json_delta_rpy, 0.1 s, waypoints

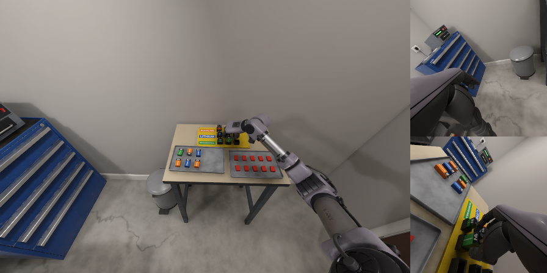R 574 -551 63, 29 -21 -93, 82 56 13, 18, tips 14 23 124, 22 69 126, 5 44 65, -12 43 57, -28 40 52. L 414 301 -8, 0 0 -100, -100 0 0, 96, tips 15 12 123, 26 -105 124, 5 -106 125, -16 -106 122, -40 -102 103. Base. Head -41 45. Camera 221 -54 655, 53 -47 -70, -66 -75 0

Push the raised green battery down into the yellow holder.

{"right": {"position": {"x": 0.0, "y": 0.0, "z": 5.1}, "rotation": {"roll": 0.3, "pitch": 0.3, "yaw": 0.0}, "grip": 0.22, "thumb": {"thumb_x": 0.1, "thumb_y": -0.7, "thumb_z": 0.0}, "index": {"index_x": 0.7, "index_y": 2.4, "index_z": 0.0}, "middle": {"middle_x": 0.0, "middle_y": -0.6, "middle_z": 8.4}, "ring": {"ring_x": 0.2, "ring_y": -2.8, "ring_z": 8.1}, "little": {"little_x": 0.1, "little_y": -1.4, "little_z": 6.1}}, "left": {"position": {"x": -0.2, "y": 0.1, "z": -0.1}}, "base": {"forward": 0.0, "left": -0.2, "turn_left": 0.0}, "head": {"pan": 0.5, "tilt": 0.2}}
